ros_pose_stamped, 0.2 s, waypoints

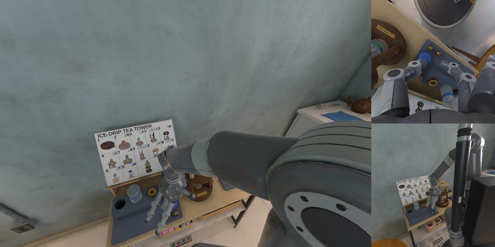R 304 252 165, -5 2 -100, -85 52 5, 32, tips 0 -29 176, 30 124 158, 0 27 178, -30 125 157. Base. Camera 27 167 811, 81 9 -58, 12 -99 0
pose: {position: {x: 0.3039, y: 0.2521, z: 0.1650}, orientation: {x: 0.491, y: -0.871, z: -0.020, w: 0.016}}
gripper: {position: 0.0322}
thumb: {thumb_x: 0.0000, thumb_y: -0.0289, thumb_z: 0.1755}
index: {index_x: 0.0303, index_y: 0.1242, index_z: 0.1575}
middle: {middle_x: 0.0000, middle_y: 0.0267, middle_z: 0.1781}
ring: {ring_x: -0.0303, ring_y: 0.1246, ring_z: 0.1571}
base: {forward: 0.0000, left: 0.0000, turn_left: 0.000}

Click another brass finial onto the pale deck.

pose: {position: {x: 0.3050, y: 0.2518, z: 0.1153}, orientation: {x: 0.518, y: -0.855, z: -0.022, w: 0.011}}
gripper: {position: 0.0326}
thumb: {thumb_x: 0.0000, thumb_y: -0.0290, thumb_z: 0.1755}
index: {index_x: 0.0303, index_y: 0.1237, index_z: 0.1578}
middle: {middle_x: 0.0000, middle_y: 0.0268, middle_z: 0.1780}
ring: {ring_x: -0.0303, ring_y: 0.1238, ring_z: 0.1577}
